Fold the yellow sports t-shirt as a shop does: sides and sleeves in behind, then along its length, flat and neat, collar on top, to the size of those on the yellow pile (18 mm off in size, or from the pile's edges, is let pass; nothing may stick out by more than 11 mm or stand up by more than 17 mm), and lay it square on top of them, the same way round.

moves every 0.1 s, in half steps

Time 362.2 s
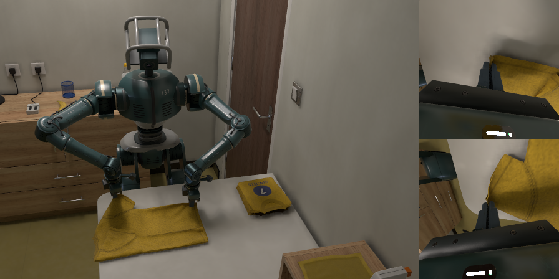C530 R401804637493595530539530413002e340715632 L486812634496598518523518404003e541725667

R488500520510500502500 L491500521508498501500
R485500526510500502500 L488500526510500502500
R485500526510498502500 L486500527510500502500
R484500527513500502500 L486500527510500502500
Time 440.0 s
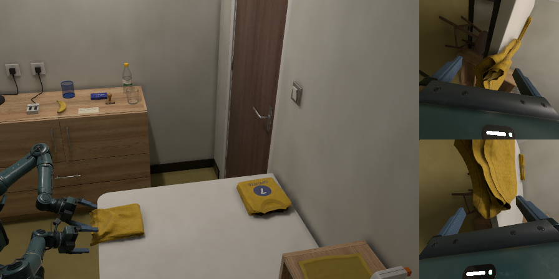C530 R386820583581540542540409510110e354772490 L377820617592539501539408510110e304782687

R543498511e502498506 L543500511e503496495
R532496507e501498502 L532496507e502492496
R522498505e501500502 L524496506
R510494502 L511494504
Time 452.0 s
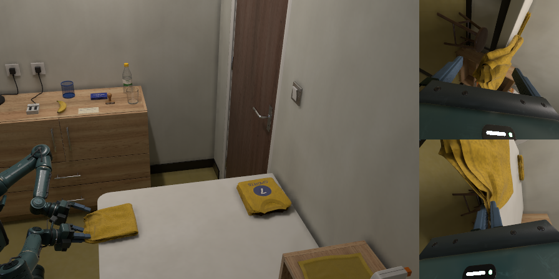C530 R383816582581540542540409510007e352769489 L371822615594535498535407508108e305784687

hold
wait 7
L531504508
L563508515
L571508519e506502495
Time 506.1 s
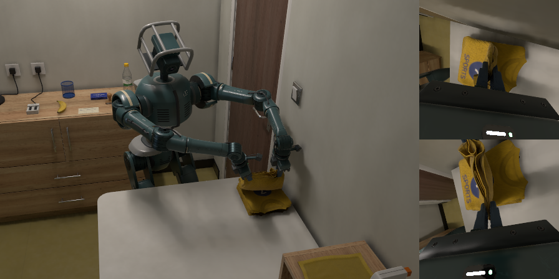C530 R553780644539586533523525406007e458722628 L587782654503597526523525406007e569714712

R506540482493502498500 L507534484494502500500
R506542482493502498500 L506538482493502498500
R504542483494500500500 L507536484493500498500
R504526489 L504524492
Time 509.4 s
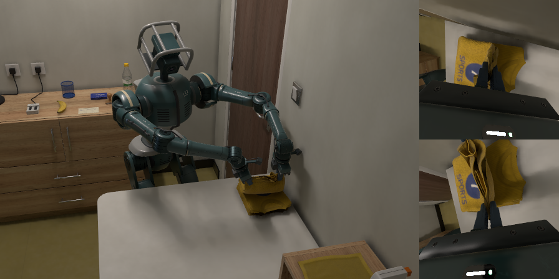C530 R554783644539586532523525406007e459724629 L587785655503596526523525406007e569717711

R493448538513500502500 L494450536514500504500
R494452539513500502500 L493456535514500504500
R493454538513500502500 L491458536513500502500
R493456538511500504500 L491460536510500502500
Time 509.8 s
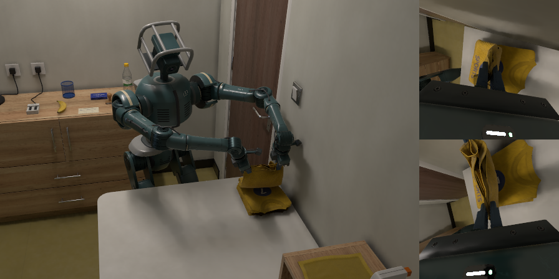C530 R552774651537584539523533408007e457720627 L586776661501594534522533408007e570712715

R491458539508500504500 L491462536510500502500
R489462540507500502500 L491464536508500504500
R491464539508500501500 L491466536508500504500
R493466538508500501500 L491470533507500502500e507480523
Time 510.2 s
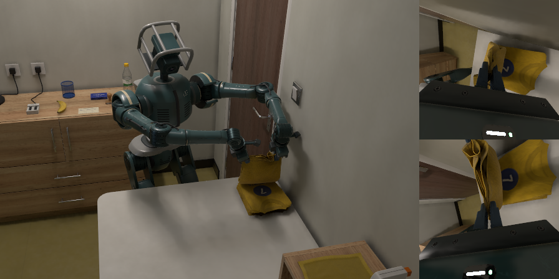C530 R550765661536582545522539411007e456716627 L584768670499592540522540411007e573708721

R493472532507500502500 L493472529508500501500e503480516
R493476526507500502500 L492476525507500502500
R494476524 L494478521504500502500
R494478521504500502500 L494480518504500502500
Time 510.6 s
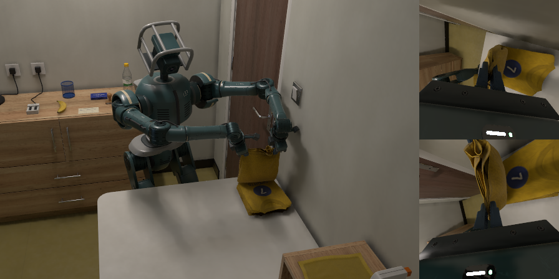C530 R549760666535581548522542412007e456713627 L583763675499590543521543412007e574705725

R494482518504500502500 L494480515e499482508
R494486515504500502500 L495484512504500502500e497480505
R496488511503500500500 L498488510e497482503
R498492507 L500494506503500500500
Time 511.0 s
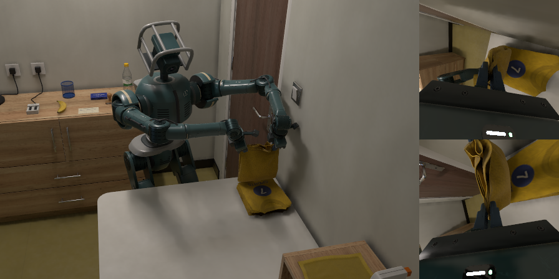C530 R548756669535580550521545413007e455712627 L582759678498589546521545413007e573701726

hold
L500500500
hold
hold
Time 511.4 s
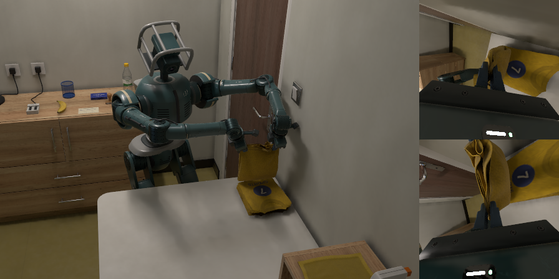C530 R548756670535580550521545413007e455711627 L582759678498589546521546414007e573701726

hold
hold
hold
hold
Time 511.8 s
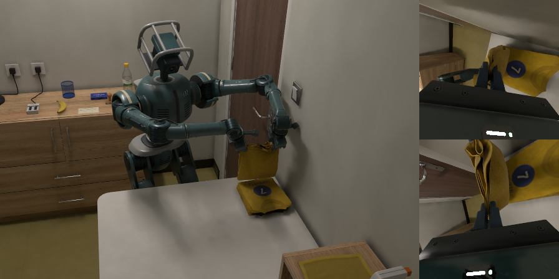C530 R548756670535580550521545413007e455711626 L582759678498589546521545413007e573701726

hold
hold
hold
hold
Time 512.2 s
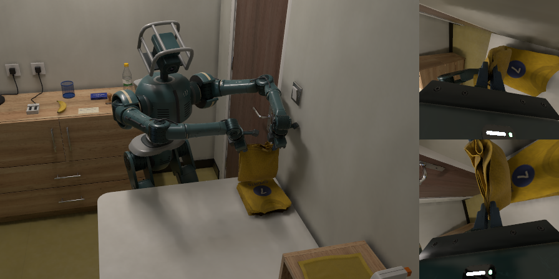C530 R548756670535580550521545413007e455711626 L582759678498589546521545413007e573701726

hold
hold
hold
hold
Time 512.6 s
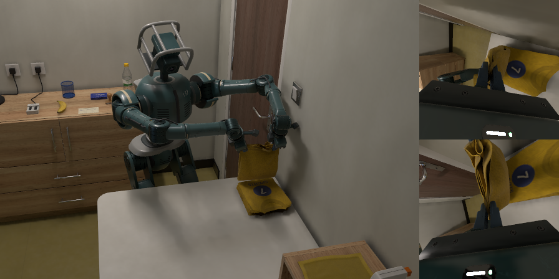C530 R548756670535580550521545413007e455711627 L582759678498589546521545413007e573701726

hold
hold
hold
hold
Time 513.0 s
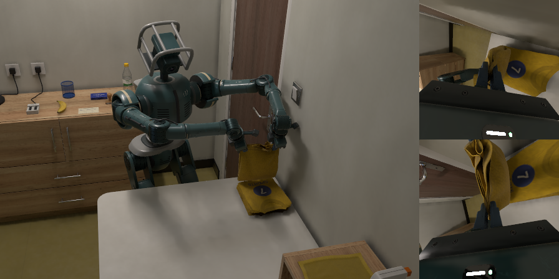C530 R548756670535580550521545413007e455711627 L582759678498589546521545413007e573701726

Le495486497
Le490476495
Le486468493
Le485466492
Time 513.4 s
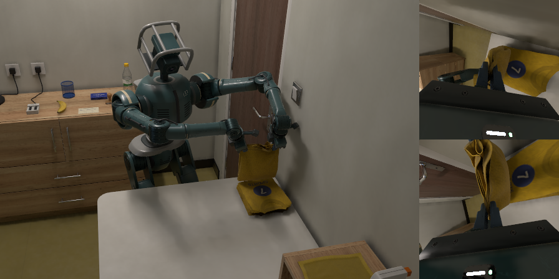C530 R548756670534580550521545413007e455712627 L582760678498589546521546414007e571697725

L500498500e485470492
Le492484496
hold
hold
hold
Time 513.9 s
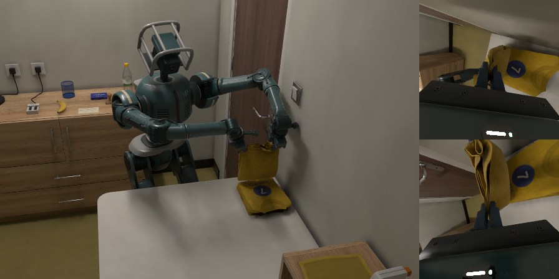C530 R548756670535580550521545413007e455712627 L582759678498589546521546414007e570693724

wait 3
R500498503503500500500 L499502508
R499498508506500500500 L497504515504500502500
R499498511506500500500 L497504518
R499498511504500502500 L497504518506500500500
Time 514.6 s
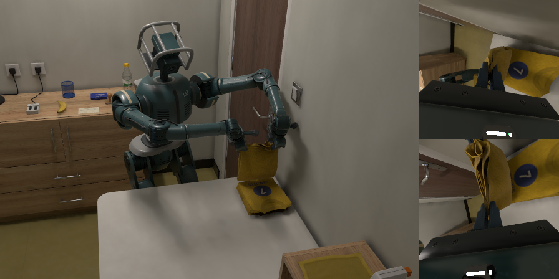C530 R548756671534578552521547414007e455712626 L581760680497588548521547414007e570693726

R499498511505500503500 L497504518506498500500
R499498511507500502500 L497504518506498500500
R499498508506500500500 L498504520504500502500
R499498508506500500500 L499504517504500502500
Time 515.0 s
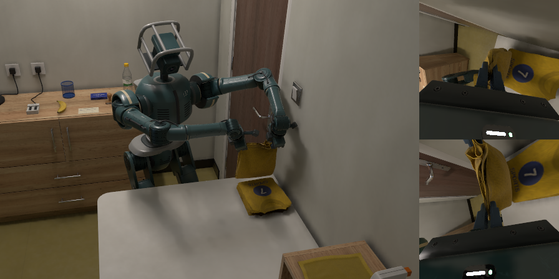C530 R547756673533577555521551416007e456713627 L581761684496586551521550416007e571693728

L499502511
hold
hold
hold
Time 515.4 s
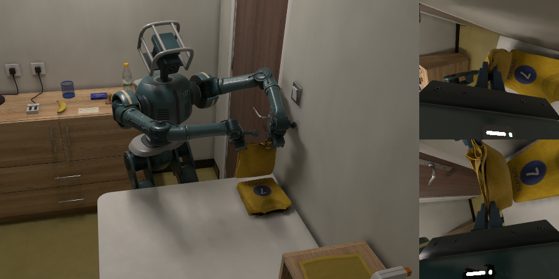C530 R547756674533576556521552417007e456714627 L581761686496586552521551417007e571693729

hold
hold
hold
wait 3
R500508500 L500508500
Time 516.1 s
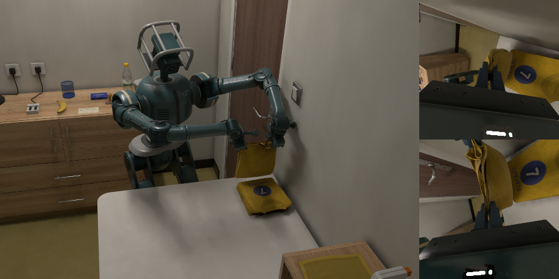C530 R547756674533576556521552417007e456714627 L581761686496586552521551417007e571693729

R503516500497502500500 L502516499
R503520497 L503520497500502500500
R503518497 L503520497
R503518495 L503516497499500498500
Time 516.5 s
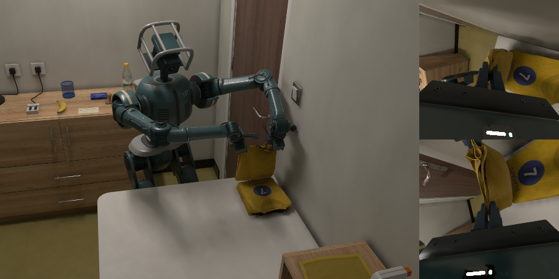C530 R548759673533577554520551416007e456715627 L581765685496586552520551417007e572695728

R504516492497500500500 L505516493497500500500
R504514486496500498500 L505514488496502498500
R504514481493500498500 L504514481493502498500
R507514471493500498500 L505512472493500498500e501518489
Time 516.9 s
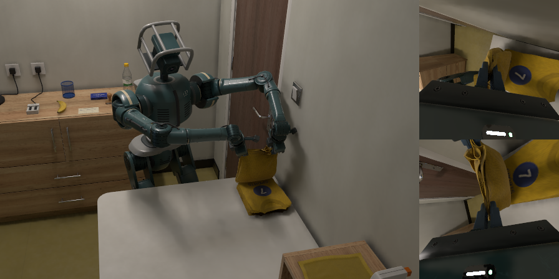C530 R549763670534579552521547414007e457716627 L582768682497588548521547414007e572696726

R509514467493500498500e501498502 L509512467493500498500
R510516463493500498500 L512512464493500498500
R511516460492500499500 L512514461492500496500
R511522460490502498500 L512518461490500498500
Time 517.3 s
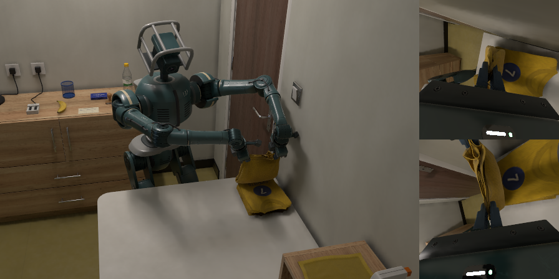C530 R551766662535581547522542412007e458717628 L584771674499590543522542412007e571700722

R512526461490502498500 L513522460490502498500
R511532460490500498500 L513526460489502496500
R512534458487500498500 L513530460489500496500
R512536461487500498500 L513530463489500496500
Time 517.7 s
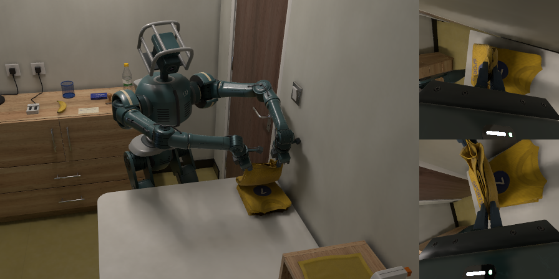C530 R554772654537583541522535409007e459719629 L587776667500593537522536409007e570704716

R511536467490500498500 L513530468490500498500
R511534470490500498500 L510528471490500498500
R511532473492502496500 L509528474490500498500e501530492
R509530477493502498500 L509528477493502498500e498528494
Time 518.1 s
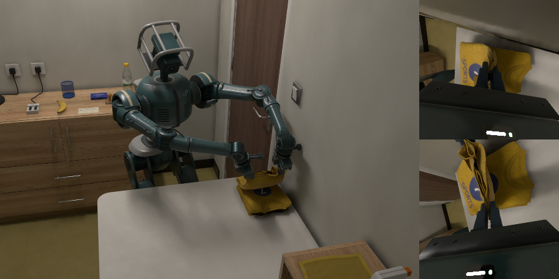C530 R556781647538585535523528407007e461723631 L589783660502595530523529407007e569709713

R506532476493500498500 L509528479493502498500e498524494
R506530479492500499500 L506524479493500498500e495516488
R506532482492500499500 L506526482493500498500
R507530486493500498500 L508526485492500496500
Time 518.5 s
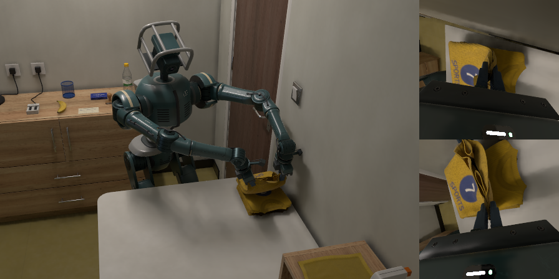C530 R558787643539587531523523406007e462726633 L591789655503597525523524406007e568713710

R505528488493500498500 L507526489493500498500
R504518492 L503516495494500500500
L500504497
hold
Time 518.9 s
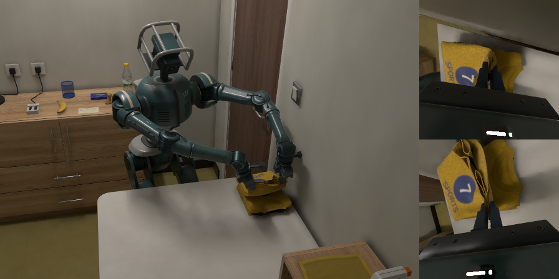C530 R558790642539587529523521405007e463728634 L591792654503597522523521405007e568715711

R500498500
hold
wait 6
R500502500 L502502499
R502510493497500500500 L502510493499500498500
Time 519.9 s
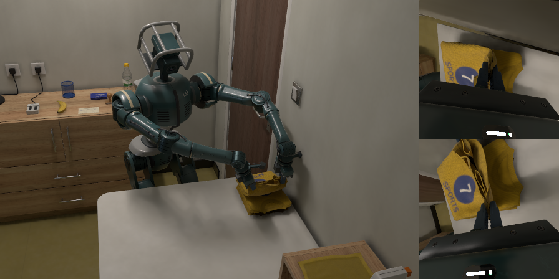C530 R558790642539587529523521405007e463728634 L591792654503597522523521405007e568715710

R504520486496500498500 L503518485496500498500
R504526483496500498500 L503522482
R503524485496500498500 L506522482496500498500
R502522487493500498500 L504522483494500500500
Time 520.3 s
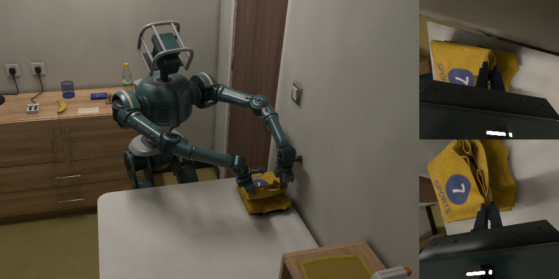C530 R559795639540588526524518404007e464731636 L592797651504598520524518405007e566719708

R502520487 L504520486493502498500
R502520487494502500500 L502520487
R504520489496502498500 L504520489496500498500
R502520490496500498500 L502518487494500500500
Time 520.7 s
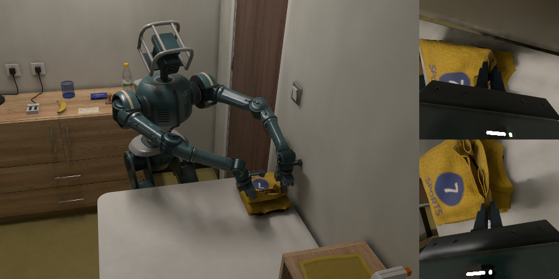C530 R560800636542588523523514404007e465733637 L593801648505599516524514404007e565722706

R502518490494500500500 L504518489493500498500
R501518492494500500500 L502518490
R502516493494500500500 L504516492496500498500
R500510494 L500510494
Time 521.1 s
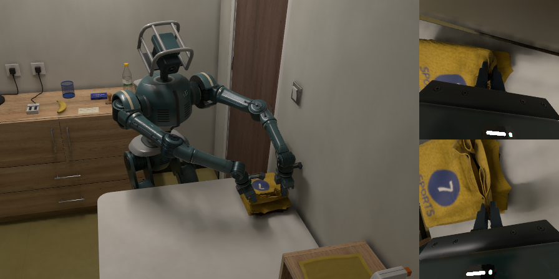C530 R560803635542589520524511403007e466735638 L593804646506599513524511403008e564724705

R502504499 L502504499497500500500
hold
hold
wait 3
R500502500499500498508
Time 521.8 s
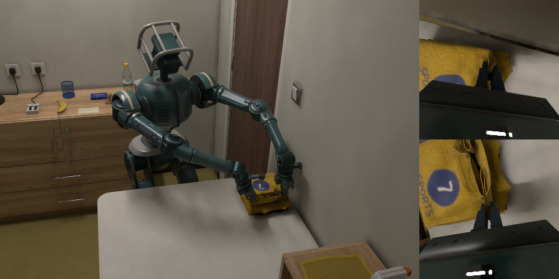C530 R560803635542589520524511403007e466736639 L593804646506599512524510403008e565724705

hold
R502502499500500500510 L500502500500500500505
R502500499501500502504
hold
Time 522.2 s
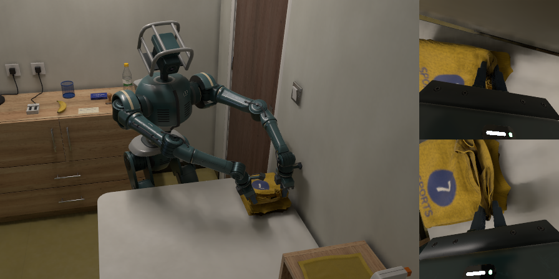C530 R560803634542589520524511403013e466736639 L593804646506599512524510403013e565724705

R500498500 L500500500500500500497
R500498500500500500497
L500500500500500500494
R500500500500500500508 L500500500500500500508
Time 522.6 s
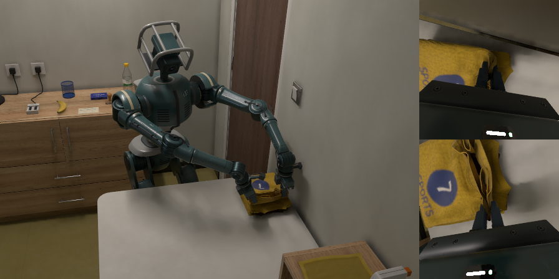C530 R560803635542589520524511404011e466736639 L593804646506599512524511403008e565724705

hold
L502498499
hold
R500498500 L499500498
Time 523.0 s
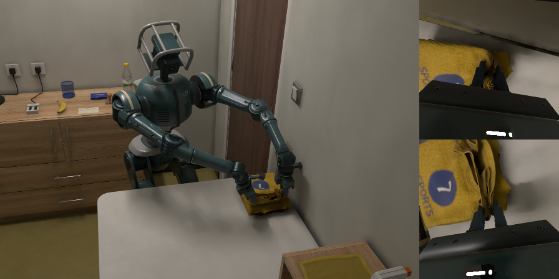C530 R560803635542589520524511403018e466736639 L593804646506599512524511403018e565724705

hold
hold
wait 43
R500500500500500500506 L500500500500500500506
L500498500
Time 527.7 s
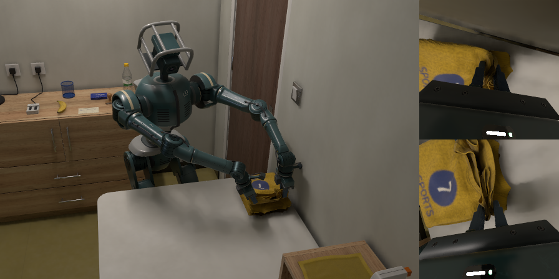C530 R560803635542589520524511403024e466735639 L593804646506599512524511403024e565724705

R502498499499500498513 L502498499500500500513
R500496497494500500500 L502498496496500498500
R500496494492500499509 L500498494492500499509
R502496490490500498500 L504494492489500499500
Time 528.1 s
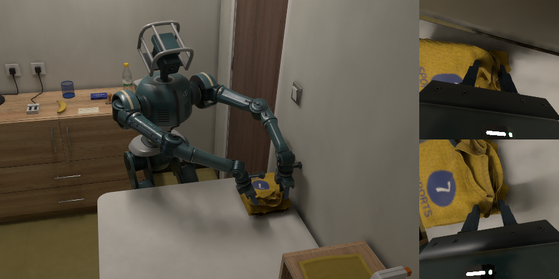C530 R560802634543589517524507403041e466734638 L593803645507599509524508403041e566723706

R504494486489500496509 L502494487489500496509
R504492483489500496500 L504494483489500496500
R504492483490500498500 L504494483490500498500
R502496490 L502496490
